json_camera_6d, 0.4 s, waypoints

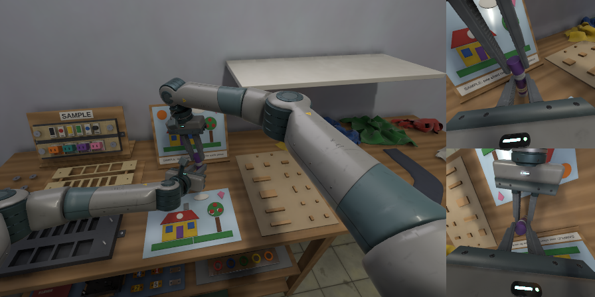R -98 32 741, 19 79 58, -94 -1 33, 28. L -93 74 783, 24 -22 95, 96 17 -20, 27. Base. Head -12 39. Camera 1405, 0 -77 -63
{"right": {"position": [-0.098, 0.032, 0.741], "rotation": [-0.265, 0.615, -0.743, -0.944, -0.010, 0.329], "gripper": 0.028}, "left": {"position": [-0.093, 0.074, 0.783], "rotation": [0.118, -0.960, -0.254, 0.964, 0.171, -0.201], "gripper": 0.027}, "base": [0.000, 0.000, 0.000], "head": [-0.208, 0.680]}

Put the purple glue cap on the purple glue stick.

{"right": {"position": [-0.096, 0.037, 0.744], "rotation": [-0.266, 0.613, -0.744, -0.964, -0.163, 0.210], "gripper": 0.000}, "left": {"position": [-0.093, 0.074, 0.784], "rotation": [0.117, -0.961, -0.252, 0.965, 0.170, -0.201], "gripper": 0.000}, "base": [0.000, 0.000, 0.000], "head": [-0.208, 0.680]}
